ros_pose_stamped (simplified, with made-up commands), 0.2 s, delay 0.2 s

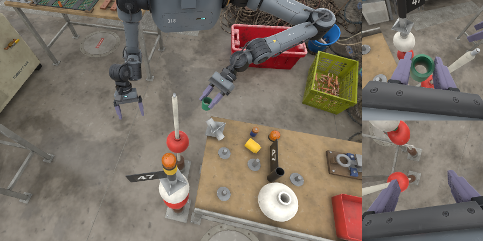R 410 -300 988, 43 4 -90, 10 -100 0, 94. L 452 46 1099, 50 -66 -56, -80 -60 0, 43. Base. Camera 953 -97 1808, -51 3 -86, 9 100 -1
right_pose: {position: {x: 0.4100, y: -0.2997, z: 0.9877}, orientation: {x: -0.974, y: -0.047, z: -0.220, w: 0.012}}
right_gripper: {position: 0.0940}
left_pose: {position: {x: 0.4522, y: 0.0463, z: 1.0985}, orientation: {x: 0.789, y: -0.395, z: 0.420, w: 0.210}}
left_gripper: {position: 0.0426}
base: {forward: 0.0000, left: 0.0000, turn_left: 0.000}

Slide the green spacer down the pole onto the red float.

right_pose: {position: {x: 0.4102, y: -0.2998, z: 0.9878}, orientation: {x: -0.974, y: -0.047, z: -0.220, w: 0.012}}
left_pose: {position: {x: 0.4099, y: -0.0393, z: 1.1263}, orientation: {x: 0.788, y: -0.399, z: 0.418, w: 0.212}}
left_gripper: {position: 0.0332}
base: {forward: 0.0000, left: -0.0002, turn_left: 0.000}
